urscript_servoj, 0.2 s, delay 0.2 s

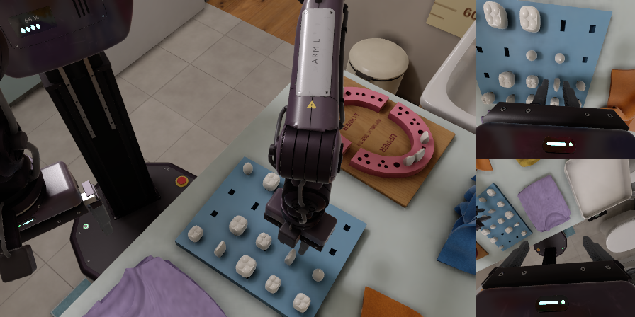R joints 134 22 -123 94 -74 39 155, 489 -134 332, 1 1 -100, 1 -100 -1, 110. L joints 90 33 -111 75 -70 6 70, 541 204 75, -1 0 -100, 89 45 -1, 29. Torso joints 790. Base. Camera 788 -42 831, -50 27 -82, 49 87 -1
servoj([2.3312, 0.3756, -2.1411, 1.6337, -1.2962, 0.6785, 2.7104]) # right
rq_move(0) # right
servoj([1.5660, 0.5749, -1.9390, 1.3032, -1.2173, 0.1102, 1.2133]) # left
rq_move(188) # left
set_torso([0.790])
set_base([0.000, 0.000, 0.0000])

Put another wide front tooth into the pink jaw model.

servoj([2.3303, 0.3744, -2.1408, 1.6327, -1.2961, 0.6788, 2.7108]) # right
servoj([1.5560, 0.5292, -1.9347, 1.2470, -1.2153, 0.1186, 1.2069]) # left
set_base([0.000, 0.000, -0.0004])
